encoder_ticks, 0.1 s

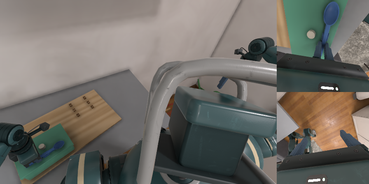R joints 13 120 0 104 122 -95 12, 330 -454 276, 0 0 -100, 0 -100 0, 110. L joints 103 114 -97 133 89 -98 -41, 232 442 92, -1 1 -100, -87 -48 1, 11. Torso joints 253. Base. Camera -34 143 725, 64 -22 -74, -24 -97 9
2192,3419,2044,3226,3439,964,2179,110,3224,3341,943,3560,3065,930,1576,11,253,0,0,2048

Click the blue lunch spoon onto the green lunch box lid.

2190,3420,2046,3225,3440,964,2179,110,3218,3342,935,3563,3055,939,1578,0,253,0,0,2048
